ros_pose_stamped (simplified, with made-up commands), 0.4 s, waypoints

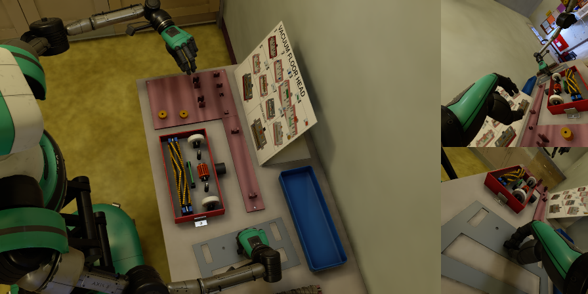R 546 -219 779, 1 1 -100, -4 100 0, 8, tips 15 38 124, 23 61 125, 6 62 125, -10 40 60, -21 39 54. L 507 341 961, 26 -61 -75, -26 70 -66, 38, tips 15 -20 124, 24 -73 125, 6 -73 125, -10 -40 66, -21 -39 60. Base. Camera 295 -560 2171, 17 44 -88, 96 -27 5
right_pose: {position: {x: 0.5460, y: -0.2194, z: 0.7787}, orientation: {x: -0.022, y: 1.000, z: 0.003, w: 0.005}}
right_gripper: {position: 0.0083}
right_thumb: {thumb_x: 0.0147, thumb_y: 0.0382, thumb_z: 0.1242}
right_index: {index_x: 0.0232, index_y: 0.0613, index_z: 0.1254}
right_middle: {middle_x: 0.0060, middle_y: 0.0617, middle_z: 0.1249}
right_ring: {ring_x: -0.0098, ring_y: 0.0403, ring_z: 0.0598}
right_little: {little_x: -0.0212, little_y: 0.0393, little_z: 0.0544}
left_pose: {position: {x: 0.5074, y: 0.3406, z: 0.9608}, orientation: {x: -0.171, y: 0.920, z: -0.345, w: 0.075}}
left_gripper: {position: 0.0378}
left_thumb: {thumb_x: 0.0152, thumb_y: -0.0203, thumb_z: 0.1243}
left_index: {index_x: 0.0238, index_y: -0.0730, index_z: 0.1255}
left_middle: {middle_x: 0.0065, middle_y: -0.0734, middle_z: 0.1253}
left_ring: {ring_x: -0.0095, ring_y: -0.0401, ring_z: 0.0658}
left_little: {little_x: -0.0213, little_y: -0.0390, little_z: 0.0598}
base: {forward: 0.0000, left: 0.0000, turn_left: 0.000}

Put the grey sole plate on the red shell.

right_pose: {position: {x: 0.5460, y: -0.2193, z: 0.7869}, orientation: {x: -0.026, y: 1.000, z: 0.005, w: 0.002}}
right_gripper: {position: 0.0000}
right_thumb: {thumb_x: 0.0169, thumb_y: 0.0597, thumb_z: 0.1158}
right_index: {index_x: 0.0218, index_y: 0.0501, index_z: 0.1219}
right_middle: {middle_x: 0.0056, middle_y: 0.0525, middle_z: 0.1211}
right_ring: {ring_x: -0.0097, ring_y: 0.0419, ring_z: 0.0560}
right_little: {little_x: -0.0215, little_y: 0.0411, little_z: 0.0510}
left_pose: {position: {x: 0.5077, y: 0.3404, z: 0.9605}, orientation: {x: -0.171, y: 0.920, z: -0.345, w: 0.075}}
left_gripper: {position: 0.0376}
left_thumb: {thumb_x: 0.0153, thumb_y: -0.0205, thumb_z: 0.1243}
left_index: {index_x: 0.0236, index_y: -0.0728, index_z: 0.1254}
left_middle: {middle_x: 0.0064, middle_y: -0.0735, middle_z: 0.1254}
left_ring: {ring_x: -0.0096, ring_y: -0.0399, ring_z: 0.0653}
left_little: {little_x: -0.0211, little_y: -0.0390, little_z: 0.0599}
base: {forward: 0.0000, left: -0.0001, turn_left: 0.000}
